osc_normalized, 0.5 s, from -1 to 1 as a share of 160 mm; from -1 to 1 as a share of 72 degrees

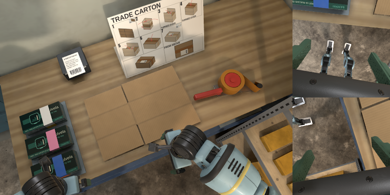R 519 -290 168, 0 19 -98, 100 0 0, 110. L 499 60 176, 0 -1 -100, 0 -100 1, 110. Base. Camera 462 -198 967, 33 -8 -94, -26 -97 -1

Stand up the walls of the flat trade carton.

[0.000, 0.000, 0.000, 0.000, 0.000, 0.000, -1.00, 0.000, 0.000, 0.000, 0.000, 0.000, 0.000, -1.00, 0.121, -0.176, 0.006]
